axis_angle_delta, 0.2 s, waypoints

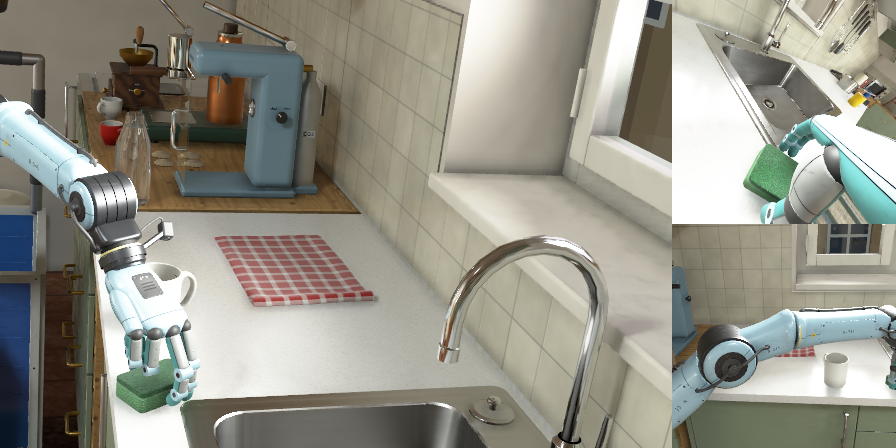R 1070 441 29, 1 0 -100, 87 50 1, 80, tips 17 6 148, 28 105 149, 7 105 149, -12 48 79, -25 47 71. Camera 2249 284 711, -89 30 -34, 28 95 11

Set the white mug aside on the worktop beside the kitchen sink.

position: -0.8 0.2 3.1; gripper: 9.1; thumb: 0.1 -0.6 0.0; index: 0.0 0.7 0.0; middle: 0.0 0.7 0.0; little: 0.0 0.0 0.0
